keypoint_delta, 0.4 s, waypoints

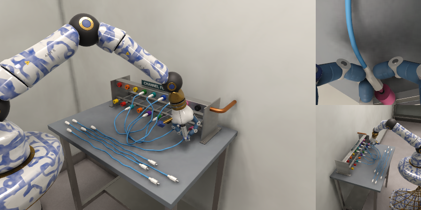R 122 475 748, 29 95 10, 12 -14 98, 10, tips 0 -12 131, 14 7 132, -12 3 131. Base. Camera 511, 0 41 91, 100 0 0

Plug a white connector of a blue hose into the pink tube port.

R502495503500499509498502489t500503498i491496494m506500497
